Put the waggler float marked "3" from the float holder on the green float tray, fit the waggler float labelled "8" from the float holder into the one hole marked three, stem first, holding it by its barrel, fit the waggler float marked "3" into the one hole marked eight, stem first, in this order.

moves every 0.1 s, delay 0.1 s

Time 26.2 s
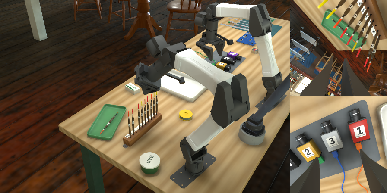C535 R591683593501600498429499430075 L492659483441576526505536407023

L468523515510481468500
L464531517511479466500
L461536520511477465503
L457539523512475464500
L455541525513474464500
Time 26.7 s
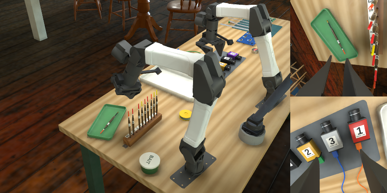C535 R591683593501600498429499430075 L477670487466592521541534416026

L457545523514473464500
L462547520514473463500
L470548516513472463500
L476546514513473463500
L482542512512476468500
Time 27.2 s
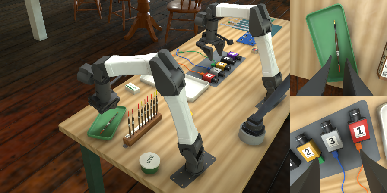C535 R591683593501600498429499430075 L460689493498597526576519438026

L486536511511480475500
L495530507508486482500
L501523505506491489500
L503517503504495494500
L504515502
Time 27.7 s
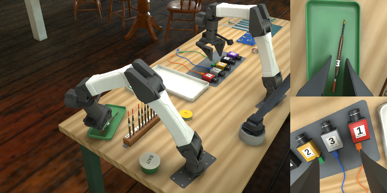C535 R591683593501600498429499430075 L456702494516592535589502454026

L503513501
hold
hold
hold
L502508500501499497500
